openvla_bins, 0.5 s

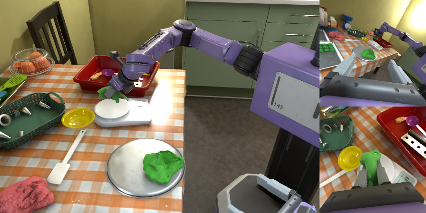R -185 -53 1091, -54 42 73, 53 -49 69, 26. L 195 196 624, -62 -34 70, 75 -51 42, 94. Camera 712, 1 -81 -58

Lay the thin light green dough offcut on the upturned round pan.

131 134 121 128 116 119 54 128 128 128 128 128 128 255
